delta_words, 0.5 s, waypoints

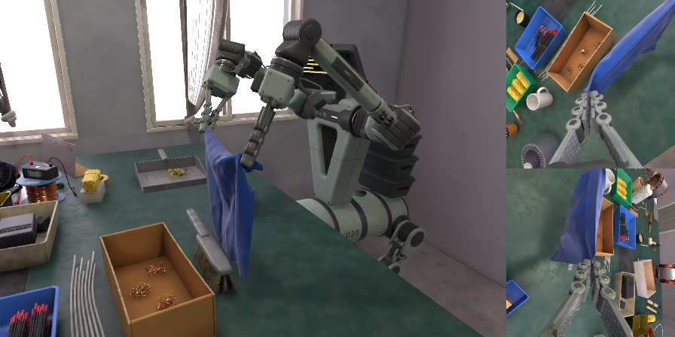R -116 196 894, -23 75 -62, -83 -49 -28, 3. L -6 202 663, -38 91 -17, 16 24 96, 2. Camera 1244, 0 32 95, 100 0 0

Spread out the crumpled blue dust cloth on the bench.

R right 22 down 34 away 12 ccw 1 tipright 3 open 3 L right 19 down 33 away 7 tipaway 1 tipright 2 open 1
